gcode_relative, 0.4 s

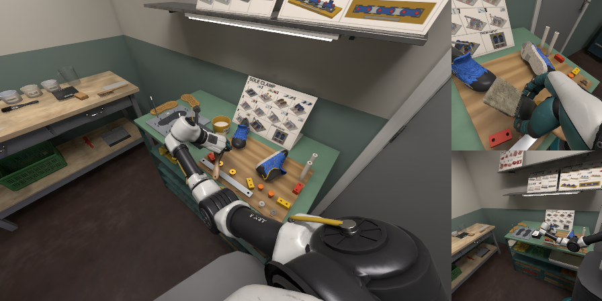R 557 -295 132, 33 -27 -91, -63 -78 0, 45, tips 15 16 125, 24 75 125, 6 76 125, -10 43 56, -22 42 51. Base. Head -30 45. Camera 66 -43 670, 61 -35 -71, -50 -87 0

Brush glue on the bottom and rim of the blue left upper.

G91 G1 X-3.5 Y-0.7 Z1.8 A0.0 B-0.2 C0.0 S30.1
M100 (base) 10.5 3.9 -0.1
